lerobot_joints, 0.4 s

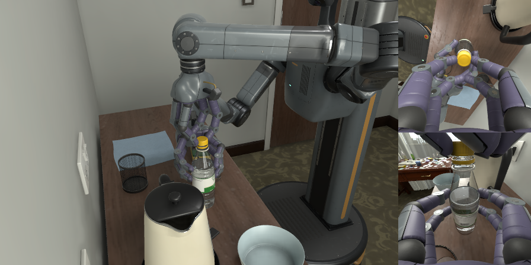R joints 39 -3 -41 96 64 -60 59, 626 316 116, 9 95 -29, 100 -10 0, 52, tips 22 -36 175, 22 36 175, -22 38 176, -22 -38 176. L joints -41 133 47 79 -60 93 41, 636 297 222, 0 1 -100, 94 35 0, 24, tips 22 20 176, 22 -24 176, -22 -7 171, -22 7 171. Torso joints 460. Camera 831 1007 640, -24 -84 -49, -96 29 -3
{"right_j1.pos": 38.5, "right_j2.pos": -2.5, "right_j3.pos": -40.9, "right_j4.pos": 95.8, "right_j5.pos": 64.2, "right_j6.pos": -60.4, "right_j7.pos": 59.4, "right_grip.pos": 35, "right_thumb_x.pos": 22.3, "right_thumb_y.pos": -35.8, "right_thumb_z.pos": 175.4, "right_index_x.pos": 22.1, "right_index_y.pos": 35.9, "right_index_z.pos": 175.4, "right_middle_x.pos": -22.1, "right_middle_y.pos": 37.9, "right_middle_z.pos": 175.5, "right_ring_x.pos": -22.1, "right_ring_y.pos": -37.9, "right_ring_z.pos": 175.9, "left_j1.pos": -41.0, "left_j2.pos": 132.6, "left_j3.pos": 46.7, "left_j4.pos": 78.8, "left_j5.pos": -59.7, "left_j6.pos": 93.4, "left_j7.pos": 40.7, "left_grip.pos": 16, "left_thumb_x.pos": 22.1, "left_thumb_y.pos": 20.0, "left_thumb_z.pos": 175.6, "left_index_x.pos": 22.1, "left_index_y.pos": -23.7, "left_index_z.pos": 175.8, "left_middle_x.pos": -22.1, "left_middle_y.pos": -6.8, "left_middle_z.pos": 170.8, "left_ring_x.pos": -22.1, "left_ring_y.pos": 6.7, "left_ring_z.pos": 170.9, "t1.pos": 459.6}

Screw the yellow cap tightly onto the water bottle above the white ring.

{"right_j1.pos": 38.4, "right_j2.pos": -2.5, "right_j3.pos": -40.8, "right_j4.pos": 95.7, "right_j5.pos": 64.3, "right_j6.pos": -60.3, "right_j7.pos": 59.1, "right_grip.pos": 25, "right_thumb_x.pos": 22.1, "right_thumb_y.pos": -20.5, "right_thumb_z.pos": 171.3, "right_index_x.pos": 22.1, "right_index_y.pos": 13.0, "right_index_z.pos": 169.4, "right_middle_x.pos": -22.1, "right_middle_y.pos": 13.4, "right_middle_z.pos": 169.1, "right_ring_x.pos": -22.1, "right_ring_y.pos": -13.3, "right_ring_z.pos": 169.6, "left_j1.pos": -42.0, "left_j2.pos": 129.3, "left_j3.pos": 50.5, "left_j4.pos": 82.1, "left_j5.pos": -62.6, "left_j6.pos": 95.0, "left_j7.pos": 3.9, "left_grip.pos": 6, "left_thumb_x.pos": 22.1, "left_thumb_y.pos": -3.3, "left_thumb_z.pos": 165.8, "left_index_x.pos": 22.1, "left_index_y.pos": 10.8, "left_index_z.pos": 160.2, "left_middle_x.pos": -22.1, "left_middle_y.pos": 10.2, "left_middle_z.pos": 162.0, "left_ring_x.pos": -22.1, "left_ring_y.pos": -10.3, "left_ring_z.pos": 162.0, "t1.pos": 459.6}
